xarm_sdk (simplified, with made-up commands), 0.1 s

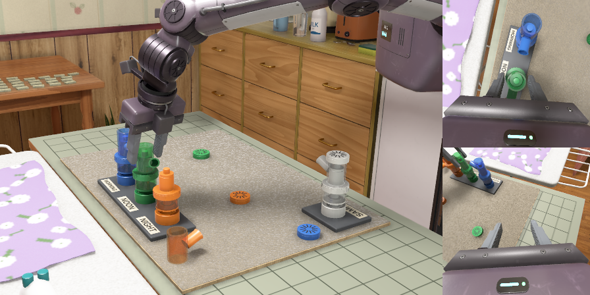R 649 -230 1025, 45 55 -71, 78 -63 0, 58. L 684 150 977, 18 -29 -94, -85 -53 0, 47. Base. Camera 689 1191 1371, -14 -93 -35, -99 14 1
right.set_servo_cartesian([648.7, -230.5, 1024.9, -180.0, -45.2, 51.1])
right.set_gripper_position(446)
left.set_servo_cartesian([683.6, 149.9, 977.0, 179.8, -20.1, -58.2])
left.set_gripper_position(363)
base.move(0.0, 0.0, 0.0)

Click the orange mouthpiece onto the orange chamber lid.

right.set_servo_cartesian([648.8, -230.3, 1024.4, -180.0, -45.1, 51.1])
left.set_servo_cartesian([684.4, 150.1, 981.2, 179.8, -20.0, -58.2])
